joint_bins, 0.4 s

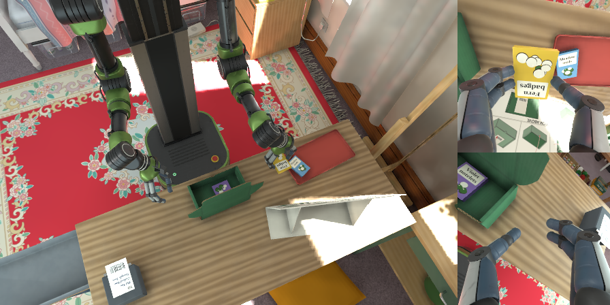R joints 10 -7 111 36 -99 29, 521 -199 1006, 67 13 -73, 57 -72 39, 40, tips 0 -29 146, 12 28 147, -12 28 147. L joints -4 10 92 -41 -96 -88, 556 267 975, 15 1 -99, -3 100 1, 54, tips 0 35 145, 12 -36 146, -12 -36 147. Torso joints 775. Base. Camera 961 -149 2198, -38 18 -91, 40 92 1

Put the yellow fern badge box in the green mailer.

128 128 128 128 128 128 82 128 128 128 128 128 128 128 128 128 75 139 112 124 108 178 81 128 128 128 128 128 128 128 128 128 128 128 128 128
